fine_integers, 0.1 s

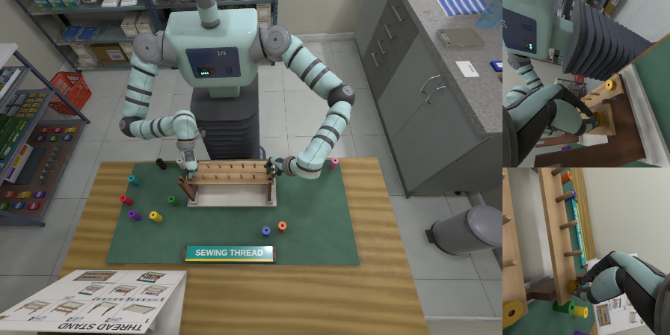R 446 -105 146, 22 -37 -90, 90 43 5, 1, tips 13 29 105, 13 48 105, 5 37 62. L 446 205 147, 21 -37 -90, 82 57 -5, 0, tips 14 -31 104, 13 -50 105, 5 -37 62. Base. Camera 830 178 913, -48 -5 -88, -1 100 -5
44575,-10463,14583,14702,22984,-2776,88,1278,2903,10459,1346,4796,10481,546,3705,6202,44597,20456,14686,12626,24444,-3418,0,1394,-3112,10383,1332,-4957,10471,544,-3712,6231,0,0,0

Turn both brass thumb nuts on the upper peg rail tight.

44737,-10408,14686,15748,22369,-2929,255,1371,2952,10473,1234,5255,10594,539,3623,6129,44898,20222,14470,13593,24025,-3769,283,2038,-2760,10508,1333,-4946,10573,543,-3696,6183,-3,-3,2
